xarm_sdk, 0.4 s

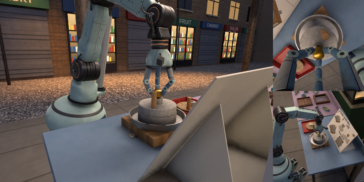R 412 -132 968, 1 1 -100, -99 17 0, 26, tips 0 -20 146, 17 11 146, -18 12 146. Base. Camera 593 -703 1118, -41 88 -24, 90 43 1
arm.set_servo_cartesian([412.1, -132.1, 968.3, -179.8, 0.6, -99.5])
arm.set_gripper_position(154)
arm.move_thumb(0.0, -20.2, 145.6)
arm.move_index(17.5, 11.1, 146.4)
arm.move_middle(-18.2, 11.6, 146.2)
base.move(0.0, 0.0, 0.0)

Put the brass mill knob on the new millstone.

arm.set_servo_cartesian([410.5, -131.4, 974.9, -180.1, 0.4, -86.8])
arm.set_gripper_position(180)
arm.move_thumb(0.0, -23.4, 145.8)
arm.move_index(20.3, 12.7, 146.6)
arm.move_middle(-21.1, 13.2, 146.5)
base.move(-0.1, -0.1, 0.0)
